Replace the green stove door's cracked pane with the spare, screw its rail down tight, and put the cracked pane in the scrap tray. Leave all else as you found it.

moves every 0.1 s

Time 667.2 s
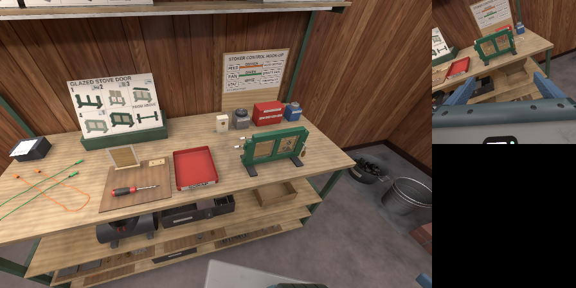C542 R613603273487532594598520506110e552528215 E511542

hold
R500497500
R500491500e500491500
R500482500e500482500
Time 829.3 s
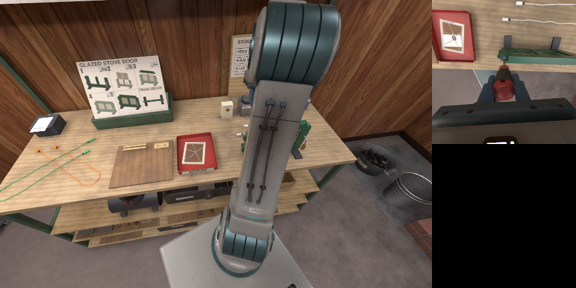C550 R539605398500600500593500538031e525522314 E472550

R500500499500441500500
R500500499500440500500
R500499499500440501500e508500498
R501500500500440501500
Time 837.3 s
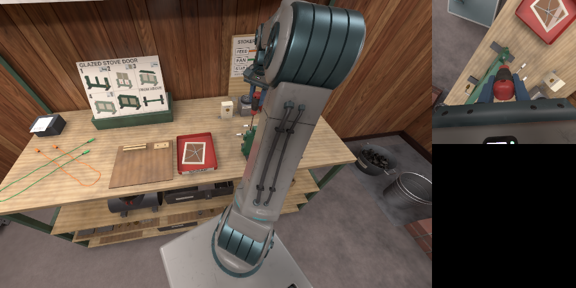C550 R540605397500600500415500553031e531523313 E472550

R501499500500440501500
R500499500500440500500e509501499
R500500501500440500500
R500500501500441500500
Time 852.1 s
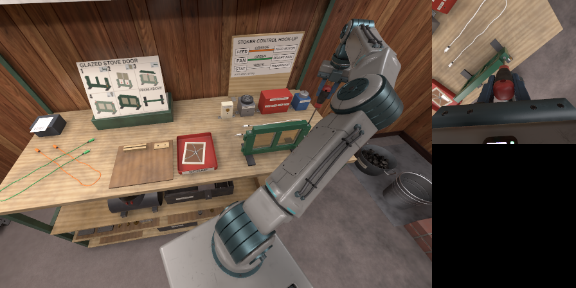C550 R612606409500600500588500452031e579555328 E472550

R501508501500545500500
R501508501499557499500
R500508501499560499500
R501508500499560500500e496498502
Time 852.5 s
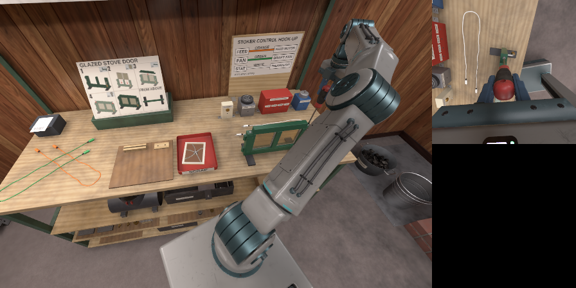C550 R612606409500600500529500404031e576553329 E472550

R501508500500560500500e497498502
R501508500500560500500e495498503
R499507500499561500500e493497504
R499507500499561500500
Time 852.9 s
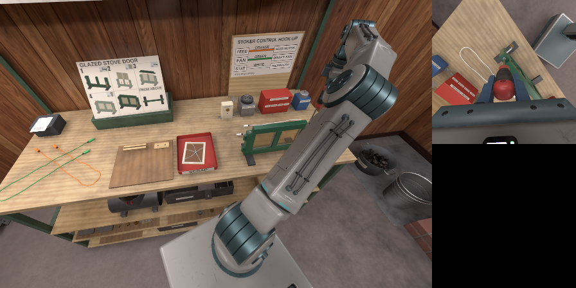C550 R612606409500600501448501415031e574551330 E472550

R500507500499560500500
R500507499499560500500
R499507499499560500500
R500507499499561500500
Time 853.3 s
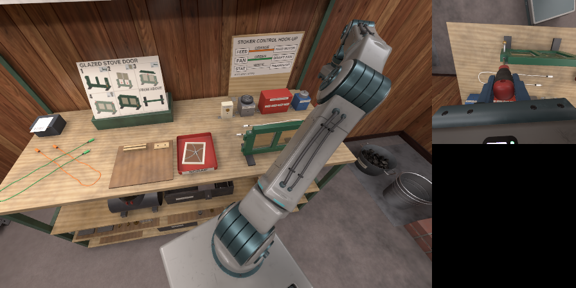C550 R612606409500600501402500481031e570549332 E472550

R500507500499561500500
R499506500499560500500
R499506500499560500500e494499504
R499506500499560500500e495500504
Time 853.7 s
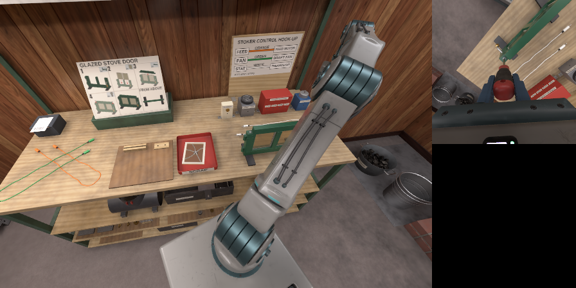C550 R612607409500600501420500560031e566548334 E472550

R500506500499561500500
R499506500499561500500
R499506500499560500500
R499506500499560500500
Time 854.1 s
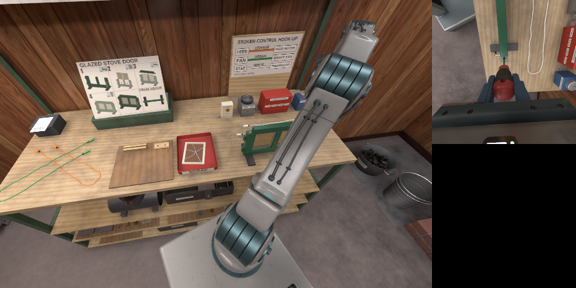C550 R612607409500600501491499600031e563547335 E472550

R500506500499560500500
R499506501499560500500
R499506501498560500500
R500506501498561500500e495504506
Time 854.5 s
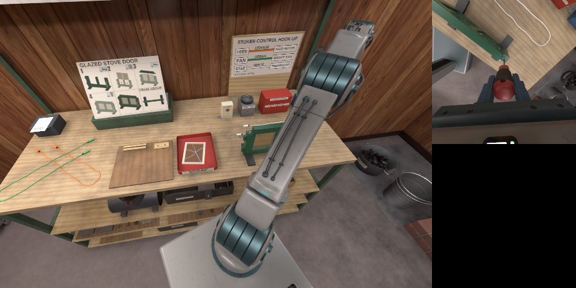C550 R612607410500600501568500573031e559547338 E472550

R500506500499561500500
R500506499499560500500
R500506500499560500500
R499506501498560500500
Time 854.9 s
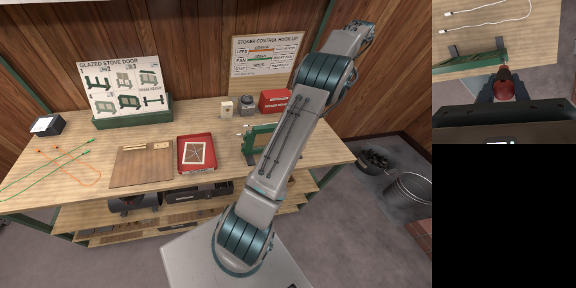C550 R612607410500600501600500498031e557548340 E472550

R499505500498557500500
R499499500499537500500
R499493500499512501500
R499491499499480501500
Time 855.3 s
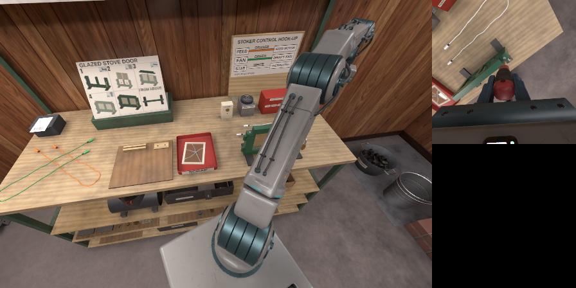C550 R611605410500600500592500460031e555549342 E472550

R500494499500456501500
R500498499500443501500
R499500500500441501500
R499500500500441501500e509498492
